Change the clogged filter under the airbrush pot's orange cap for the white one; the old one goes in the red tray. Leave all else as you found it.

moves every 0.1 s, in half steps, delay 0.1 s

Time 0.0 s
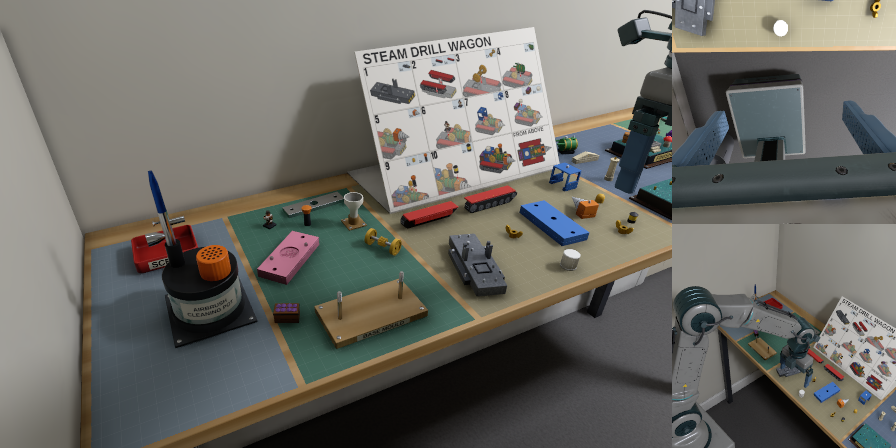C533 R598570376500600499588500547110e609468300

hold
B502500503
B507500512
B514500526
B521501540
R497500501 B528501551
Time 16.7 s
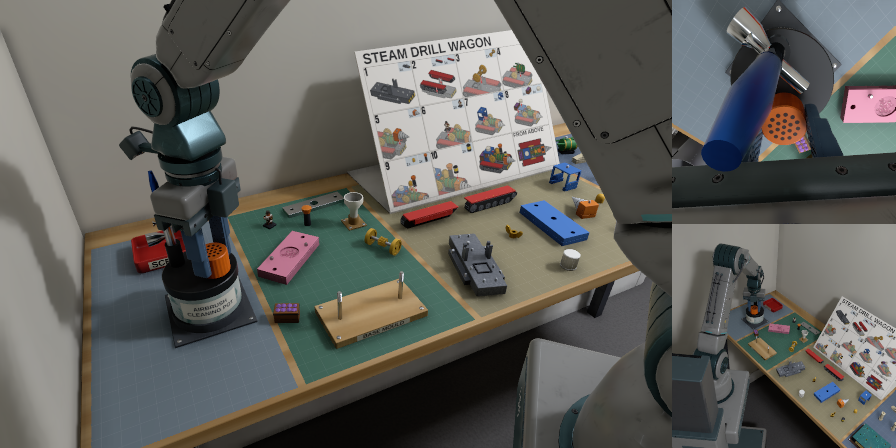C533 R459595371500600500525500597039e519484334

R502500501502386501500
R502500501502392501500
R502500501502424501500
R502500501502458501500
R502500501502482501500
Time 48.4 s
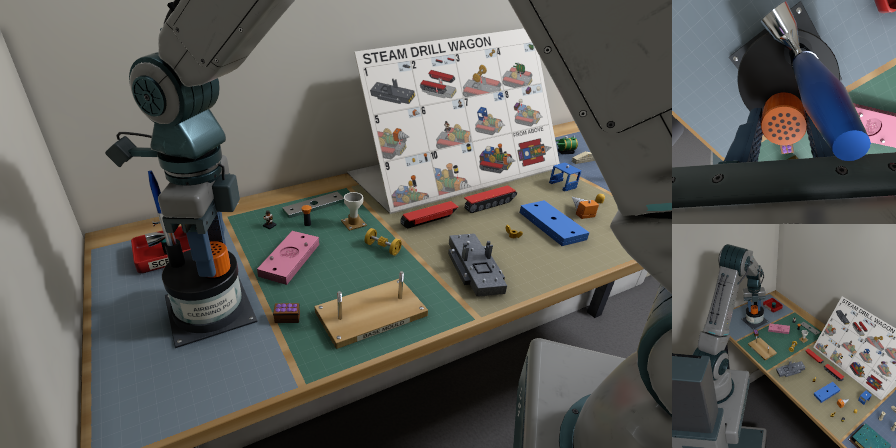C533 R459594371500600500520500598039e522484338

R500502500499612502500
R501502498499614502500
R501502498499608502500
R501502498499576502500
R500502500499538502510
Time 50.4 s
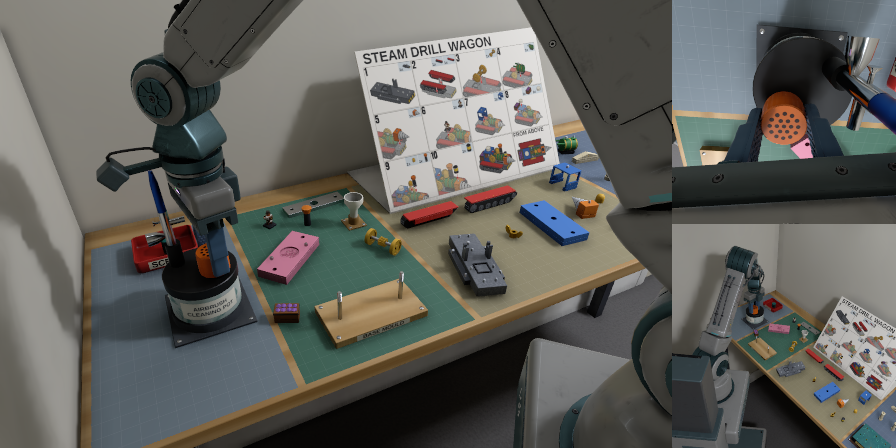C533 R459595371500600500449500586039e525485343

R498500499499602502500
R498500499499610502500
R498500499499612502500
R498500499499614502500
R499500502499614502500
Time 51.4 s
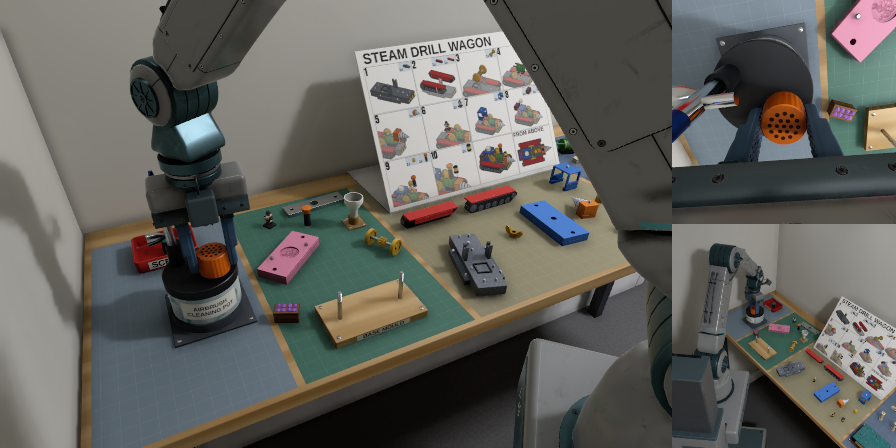C533 R459595371501600500595499531039e516484330

R500500500499454502500
R500500500502420501500
R500500500502398501500
R500500500500388500500
R502500501500388500500
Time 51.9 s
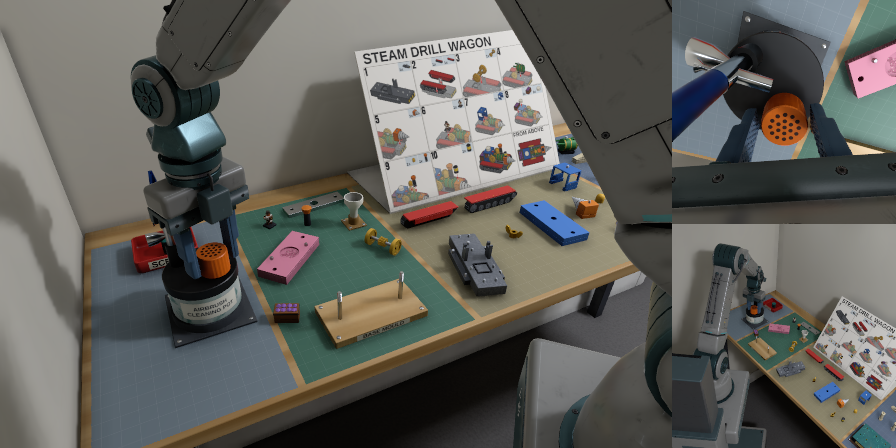C533 R459595371500600500561500579049e519484333

R502500501501388498500e520502534
R500500500501388498500
R500500500500388500500
R500500500500394500500
R500500500500424500500
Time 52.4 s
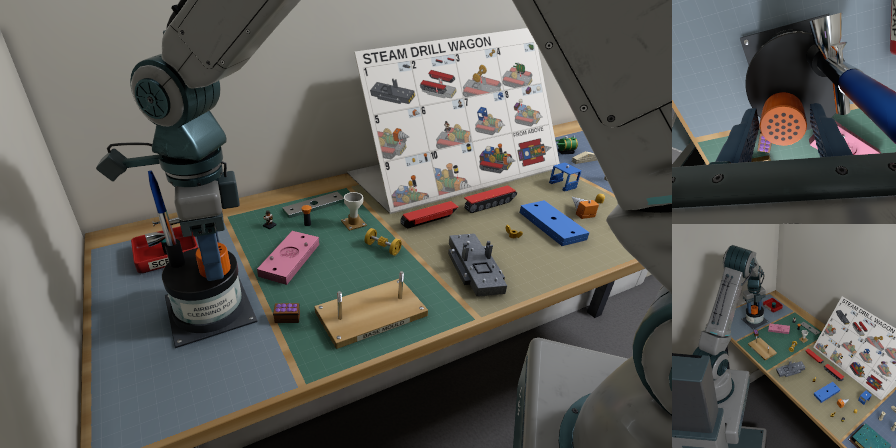C533 R459595371500600500465500594049e523484342

R500500500500462500460
R501500498500506500460
R501500498500546500460
R500500500500580500500
R500500500500602500500
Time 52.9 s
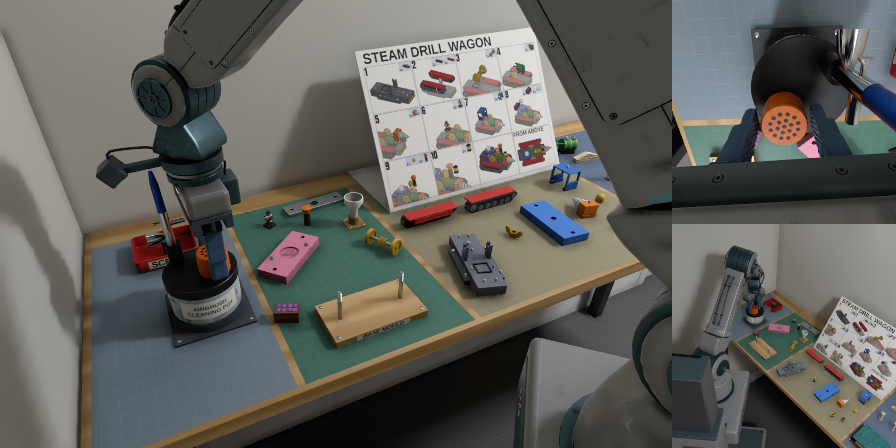C533 R459595371500600500461500592049e524485343

R500500500500610500500
R500500500499612502490
R500500500499612502490
R500500500500612500490
R500500500499612502500
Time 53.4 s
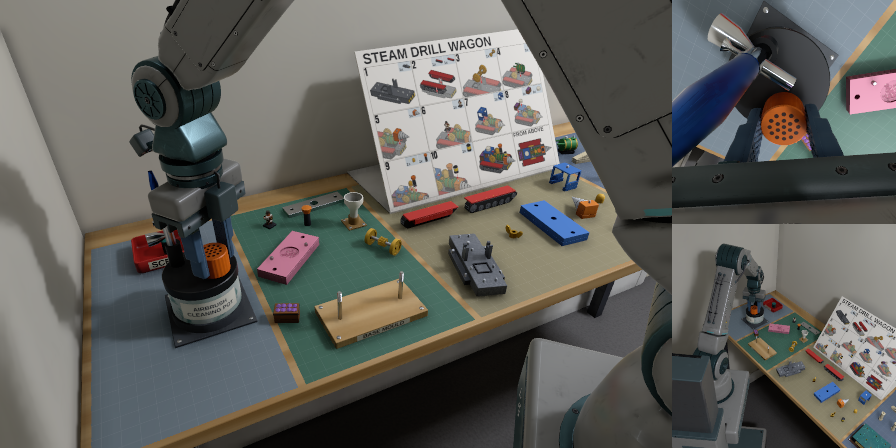C533 R459595371500600500557500582039e520484336

R500500500499608502500
R500500500499578502500
R500500500499542502500
R500500500499518502500
hold
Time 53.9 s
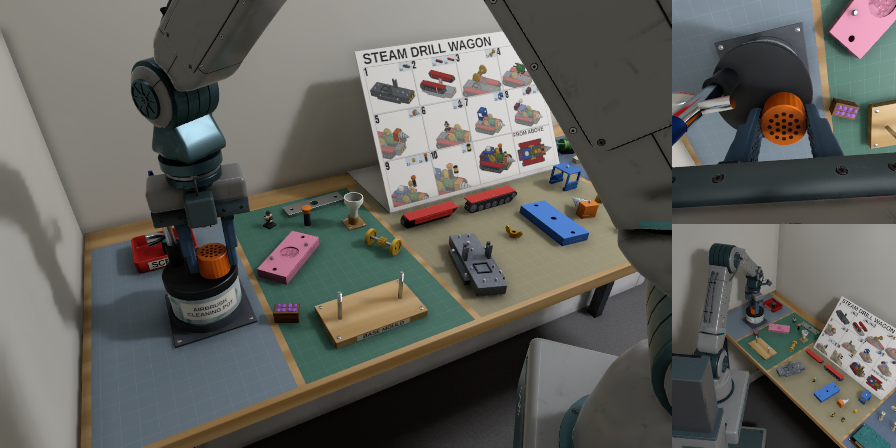C533 R459595371501600500596499527039e516484330

hold
R500500500499474502510
R500500500500446500500
R501500503500418500500
R500498500500398500500
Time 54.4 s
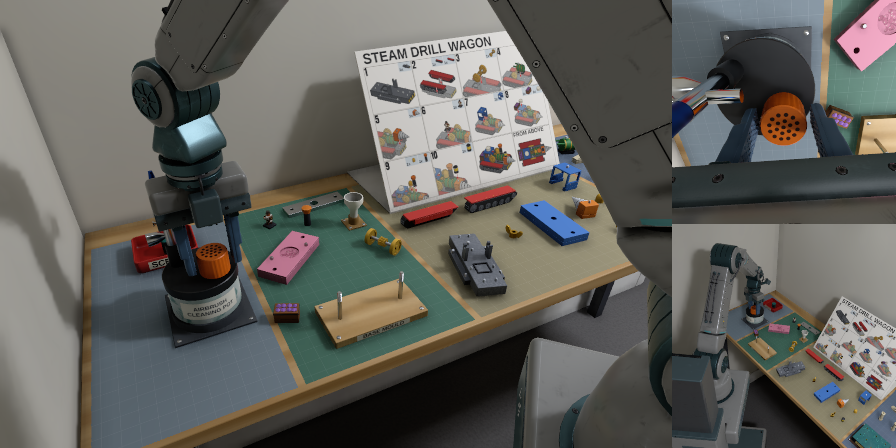C533 R459595371501600500587499550049e517484331

R500498500500390500500
R500500500500388500500
R500502500500388500500
R500500500500388500500
R500500500501386498500
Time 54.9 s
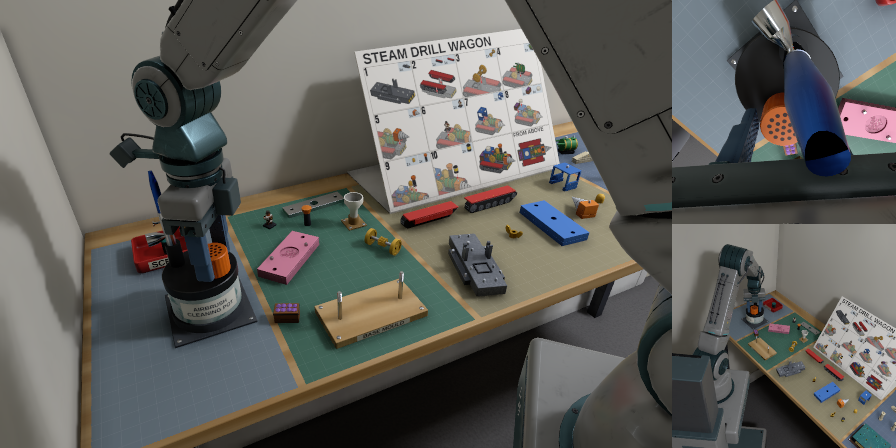C533 R459595371500600500505500600049e521484338

R500500500503392499500
R500500500500424500500
R502500501500462500460
R500500500500508500460
R500500500500546500460
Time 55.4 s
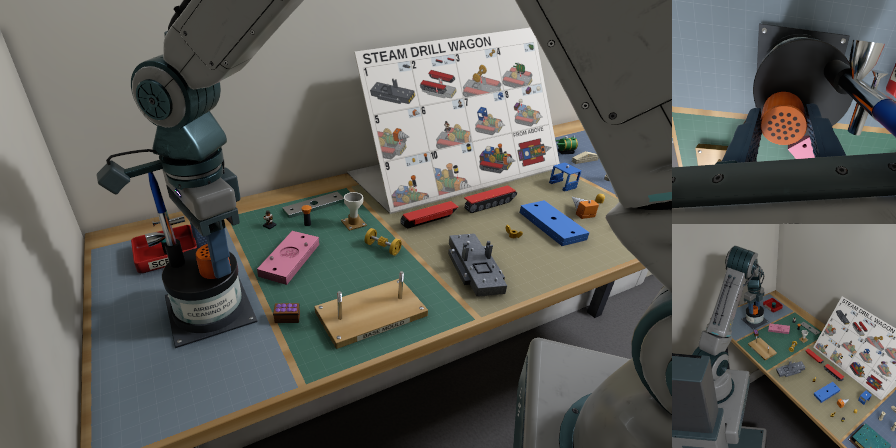C533 R459595371500600500442500581039e524485343

R500500500499580502500
R500500500499602502500
R500500500500612500500
R500500500500612500500e487500479
R498500499499612502500
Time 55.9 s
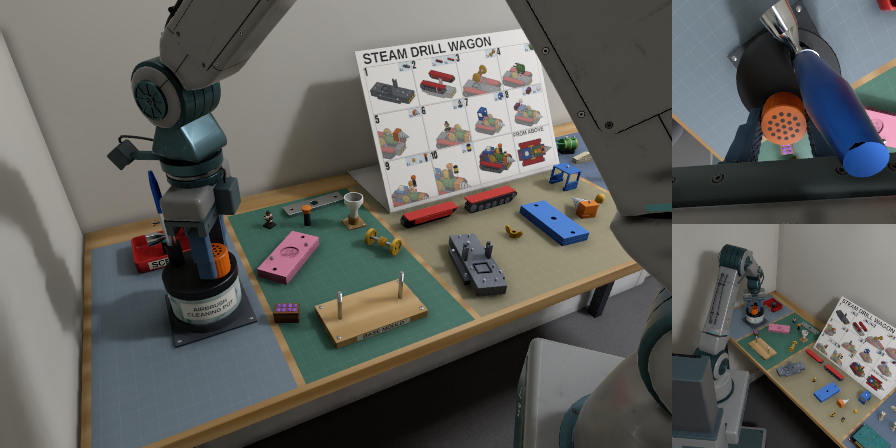C533 R459595371500600500520500598039e521484338

R500500500499612502500
R499500502499614502500
R499500502499608502500
R499500502499576502500
R499500502499538502510
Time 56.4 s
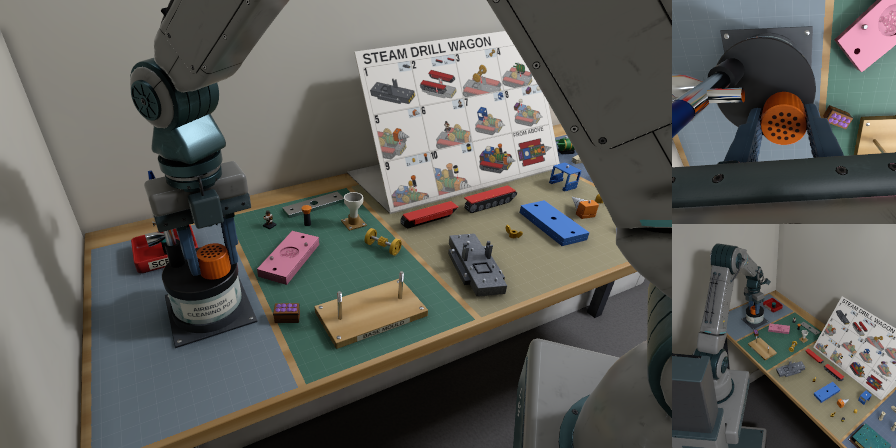C533 R459596371501600500593499538039e517484332

R499500502499492502500
R499500502499454502500
R500500500500420500500
R501500498500398500500
R500500500500390500500
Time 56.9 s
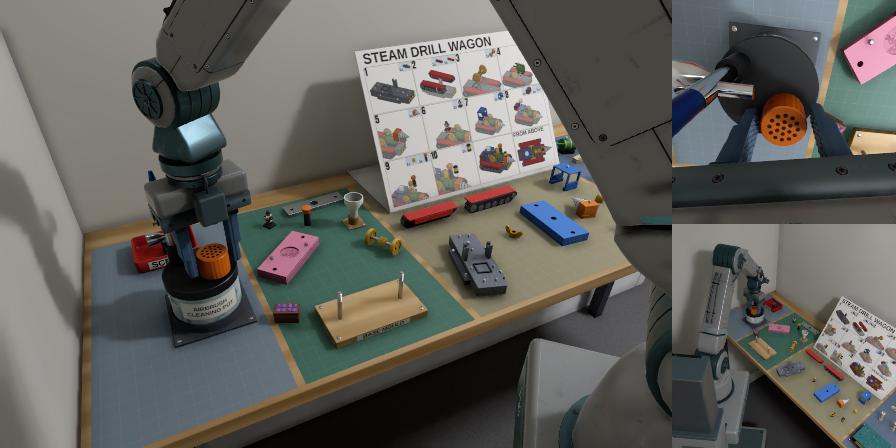C533 R459596371500600500576500565049e518484333

R502500501500388500500
R500500500500388500500
R500500500502388501500
R500500500502388501500
R500500500501392498500
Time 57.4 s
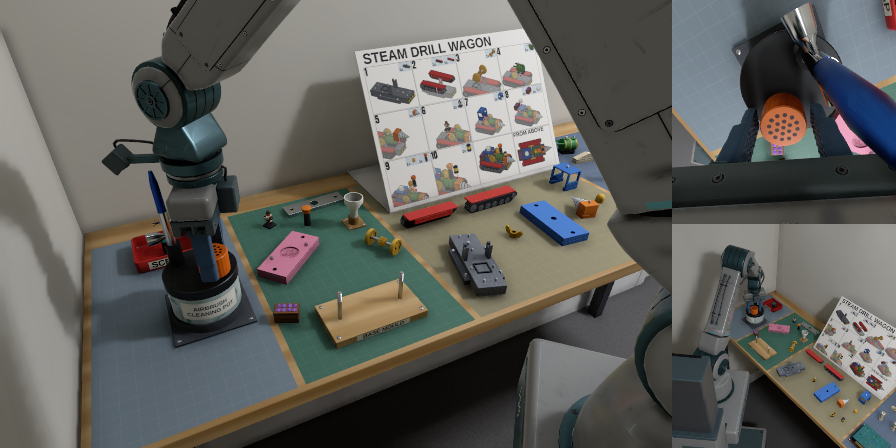C533 R459596371500600500484500599049e522485340

R500500500501422498500
R500500500500462500460
R501500498500508500460
R501500498500546500460
R500500500500580500490
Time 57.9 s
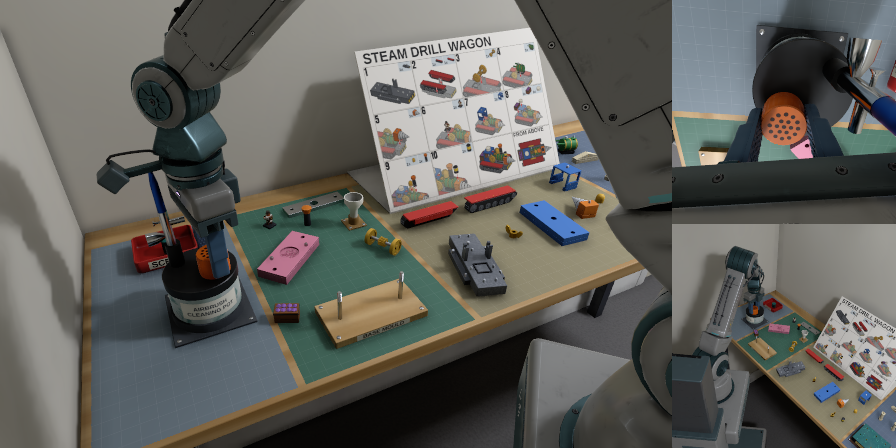C533 R459596371500600500449500586039e524485344

R500500500499602502490
R500500500499612502490
R500500500499612502500
R500500500497612501500
R500500500497612501500
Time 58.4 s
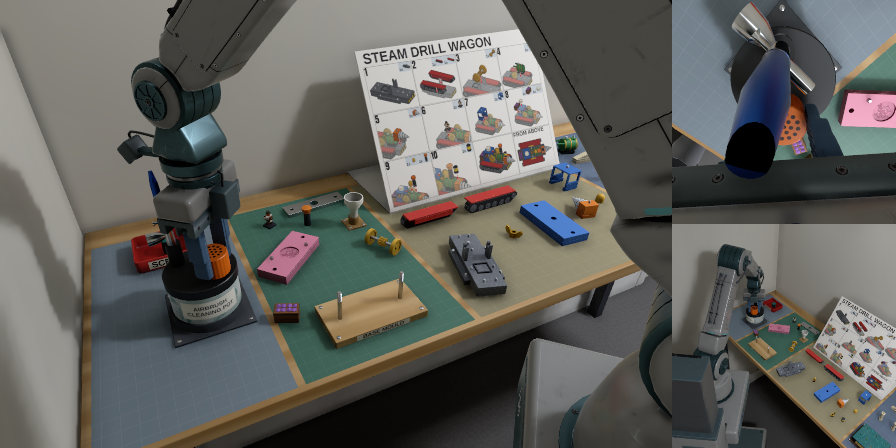C533 R459596371500600501539499592039e521484337

R500500500499614502500
R500500500499608502500
R500500500499576502500
R500500500499542502500
R500500500499518502500
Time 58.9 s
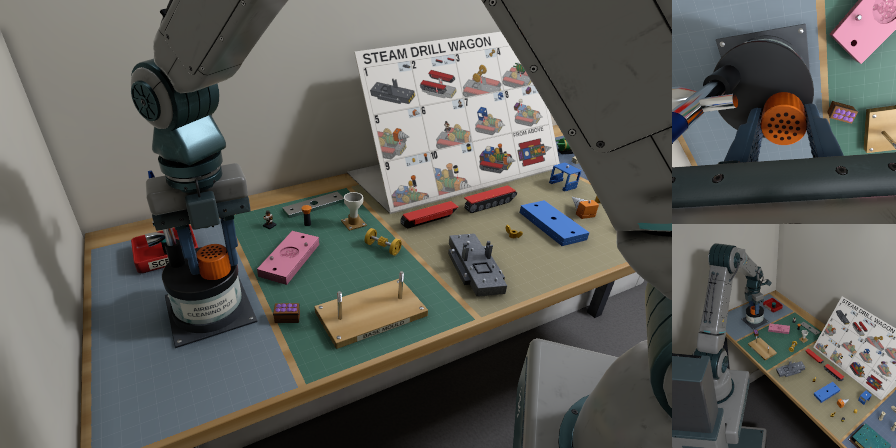C533 R459596371501600500595499531039e516484330

hold
hold
R500500500499474502510
R500500500499446502500
R500500500500418500500
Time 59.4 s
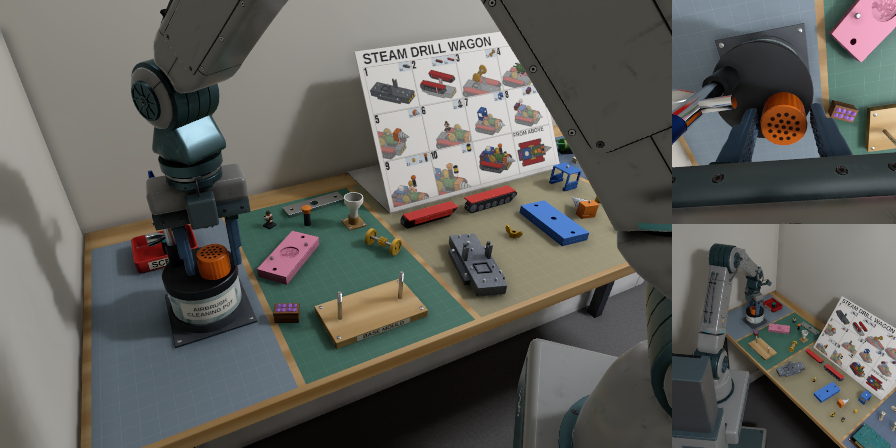C533 R459596371501600500593499538049e516484330

R500500500500400500500
R500500500500390500500
R501500503500388500500
R500500500500386500500
R500500500500386500500e520504534
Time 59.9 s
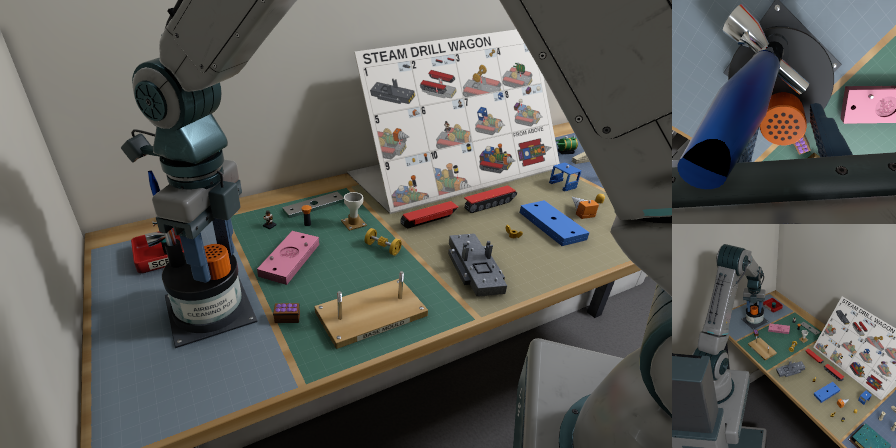C533 R459596371500600500525500597049e520484336

R500500500500388500500
R500500500500394500500
R500500500502424501500
R500500500502462501460
R500500500500508500460
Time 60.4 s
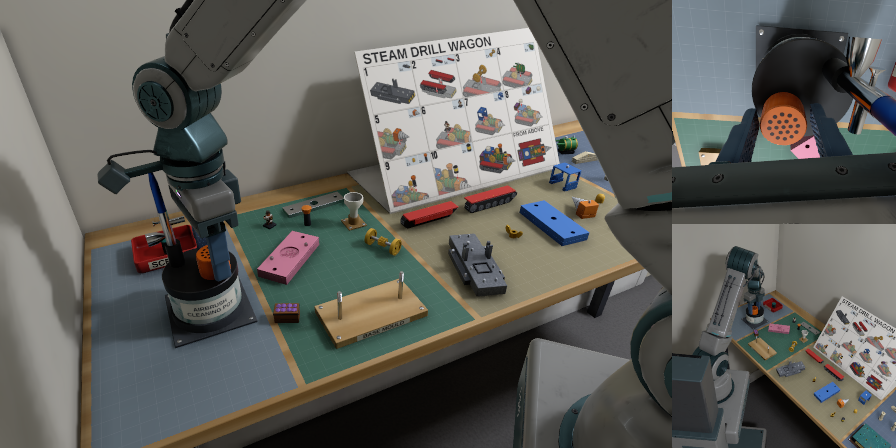C533 R459596371500600500443500582049e525485344

R500500500498546499460
R500500500500580500490
R500500500500602500490
R498500499498612499490
R498500499497612501500
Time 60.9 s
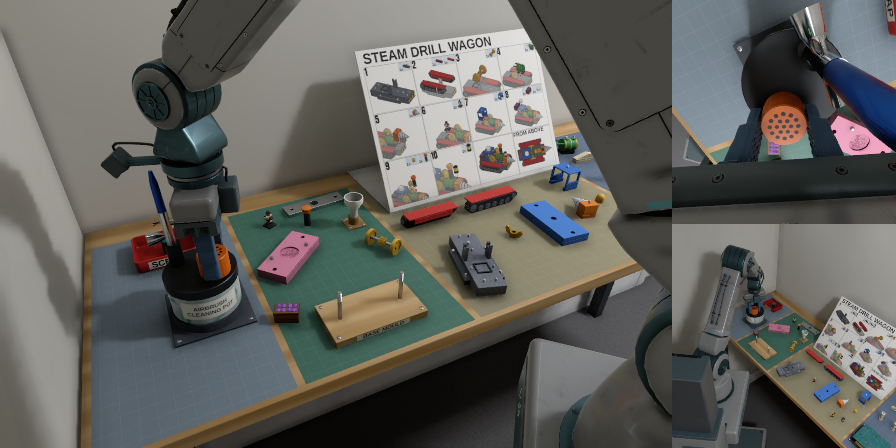C533 R459596371500600500499500600039e522484340

R498500499499612502500
R500500500499612502500
R499500502499614502500
R499500502499608502500
R499500502499576502500
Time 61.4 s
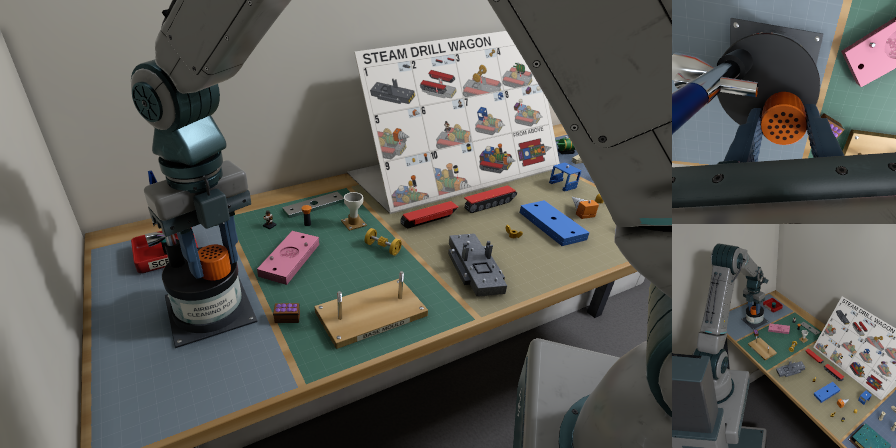C533 R459596371501600500585499552039e517484332

R499500502499538502510
R499500502499492502500
R499500502499454502500
R500500500500420500500
R501500498500398500500
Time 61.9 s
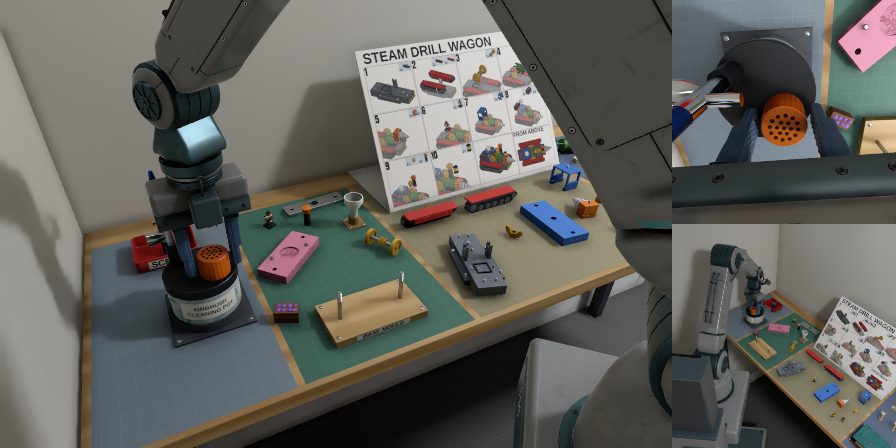C533 R459596371500600500587500549049e517484331

R500500500500390500500
R502500501500388500500
R500500500500388500500
R500500500500386500500e522502533
R500500500502386501500
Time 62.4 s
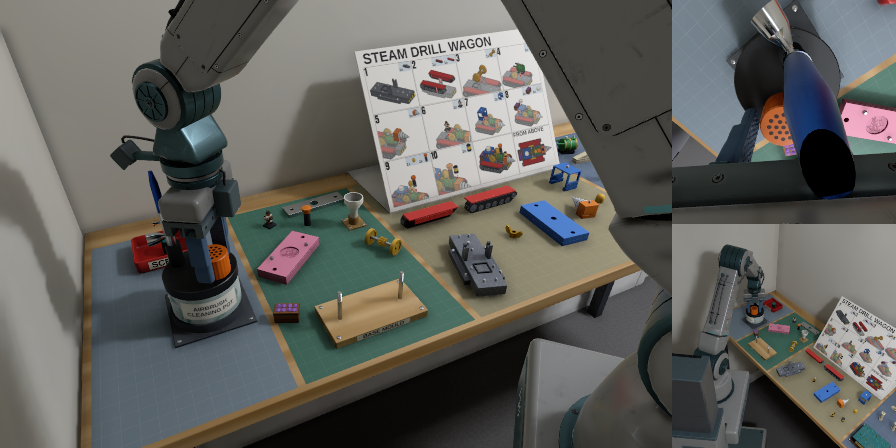C533 R459596371500600500505500600049e521484338

R502500501502394501500
R501500498500424500500
R500500500501462498460
R500500500500508500460
R498500499500546500460
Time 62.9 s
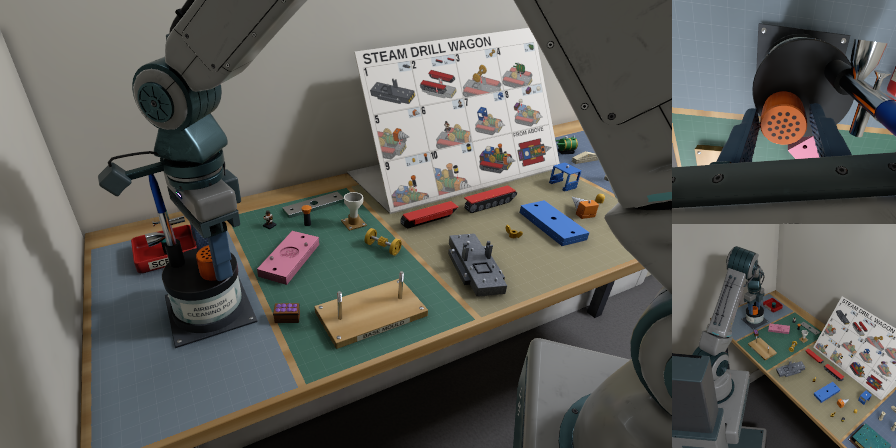C533 R459596371500600500442500582039e525485344

R498500499500580500490
R498500499499602502490
R498500499499612502490
R498500499499614502500
R498500499499612502500
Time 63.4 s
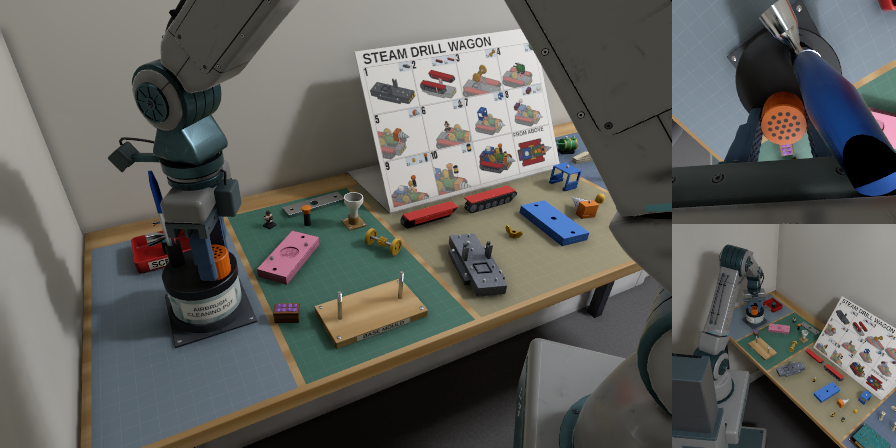C533 R459596371500600500520500598039e521484339

R499500502499612502500
R499500502499614502500
R499500502499608502500
R499500502499576502500
R499500502499542502500
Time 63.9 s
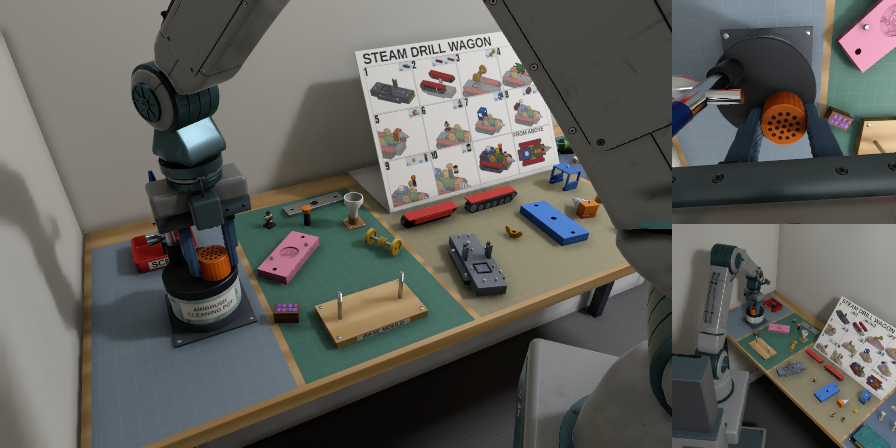C533 R459596371501600500592499538039e516484331

R499500502499520502500
hold
hold
R499500502499476502510
R499500502499446502500
